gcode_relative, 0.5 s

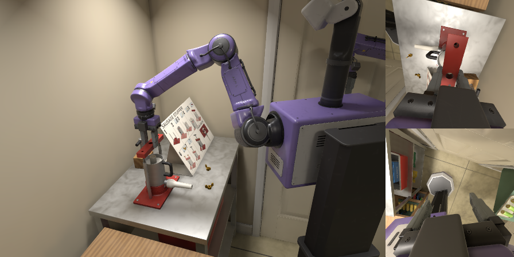R 301 -219 379, 0 0 -100, 0 -100 0, 94. L 287 597 248, 0 0 -100, 45 89 0, 36. Base. Camera -593 515 722, 90 -10 -43, -14 -99 -6

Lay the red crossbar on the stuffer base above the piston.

T2 G91 G1 X0.3 Y-0.9 Z-10.6 A0.0 B0.0 C0.0 S0.2
